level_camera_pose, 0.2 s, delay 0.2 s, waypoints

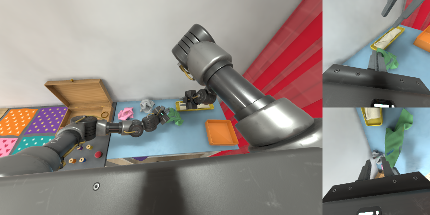R 139 589 426, -40 81 43, 7 50 -87, 30. L 52 645 400, 57 43 70, 63 32 -71, 2. Base. Head -5 57. Camera 838, 0 84 54, 100 0 0
R535647356460581543507550413030 L513661350557543570563532429002 B500500500 E500500

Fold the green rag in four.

R547643354459581543507550413035 L509656348556552565560529425000 E501500
